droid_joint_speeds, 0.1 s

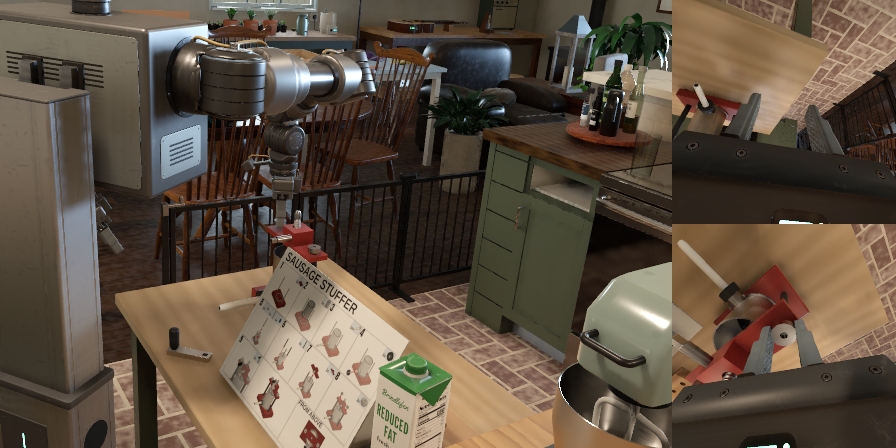R joints 87 12 -115 82 -64 1 -138, 546 -125 216, 0 0 -100, 88 48 0, 27. L joints 44 47 -127 139 49 -70 38, 297 186 175, 43 -25 -87, 50 87 0, 56. Torso joints 929. Base. Camera -950 -851 852, 87 34 -36, 38 -92 7

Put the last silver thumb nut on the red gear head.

[-0.14, 0.08, 0.28, -0.02, -0.22, -0.16, 1.42, 1.00, -0.07, 0.01, 0.07, 0.01, 0.03, -0.01, -0.09, 0.50, 0.000, 0.000, 0.000, 0.00]
